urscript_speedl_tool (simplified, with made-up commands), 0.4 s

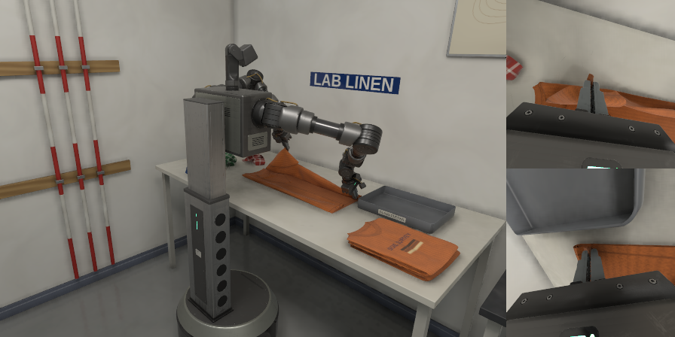R 531 708 1653, 39 85 36, -62 53 -58, 4. L 209 559 2041, 40 84 37, 68 0 -73, 4. Base. Camera 736, 0 32 95, 100 -1 0

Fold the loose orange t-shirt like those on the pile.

right: speedl(in_tool([0.000, 0.000, 0.000, 0.00, 0.00, 0.00]), a=5)
right: rq_move(253)
left: speedl(in_tool([0.099, 0.000, 0.078, 0.00, 0.07, 0.00]), a=5)
left: rq_move(254)
set_base([0.000, 0.000, 0.000])
